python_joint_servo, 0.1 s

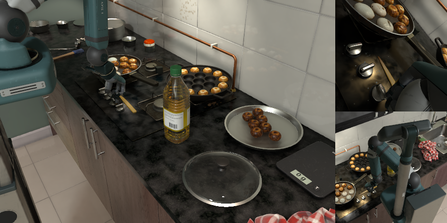R joints -27 55 133 -33 0, 368 170 28, -19 -10 -98, 87 44 -22, 0, tips 21 44 80, 16 57 127, 6 44 74. Torso joints 871. Base. Camera 96 -955 708, 34 76 -55, 90 -43 -3
arm.servo_j([-0.465, 0.959, 2.328, -0.574, -0.006])
arm.gripper.move(0.000)
arm.move_thumb(0.021, 0.044, 0.080)
arm.move_index(0.016, 0.057, 0.127)
arm.move_middle(0.006, 0.044, 0.074)
torso.move(0.871)
base.move(0.000, 0.000, 0.000)

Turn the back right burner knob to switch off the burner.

arm.servo_j([-0.474, 0.959, 2.344, -0.585, -0.014])
arm.move_index(0.019, 0.042, 0.122)
arm.move_middle(0.006, 0.043, 0.075)
